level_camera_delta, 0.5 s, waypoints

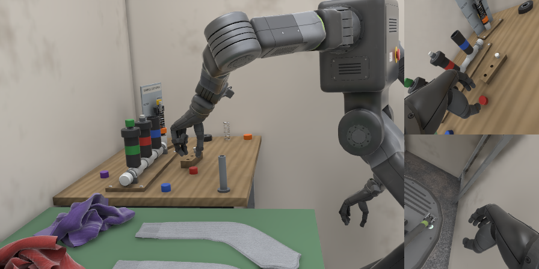R 533 703 1581, 0 100 0, -86 0 51, 40, tips 15 20 124, 21 74 126, 4 75 125, -12 75 122, -28 77 109. L -54 314 1275, -1 100 0, 77 0 -63, 39, tips 15 -20 124, 24 -74 126, 7 -74 125, -10 -40 66, -21 -39 60. Base. Camera 1180, -1 20 98, 100 6 0

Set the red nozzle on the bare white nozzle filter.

R501501500500500500501t500500500i500500500r500500500l500500500 L504524498501502501498t500498500i500503500m500502500r500500500l500500500 B500500500
